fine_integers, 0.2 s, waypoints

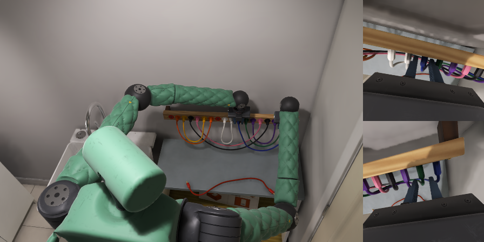R 862 -480 276, 23 1 -97, 6 -100 0, 28. L 870 -250 275, 18 1 -98, 7 -100 0, 28. Camera -262 -316 1534, 64 22 -73, 21 -97 -11
86220,-47985,27641,-31125,-1011,-3601,2818,86990,-24958,27547,-31210,-1042,-2896,2780

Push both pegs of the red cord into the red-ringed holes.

85893,-48028,27561,-31077,-457,-3996,2818,86494,-25030,27892,-31179,-1310,-2863,2780
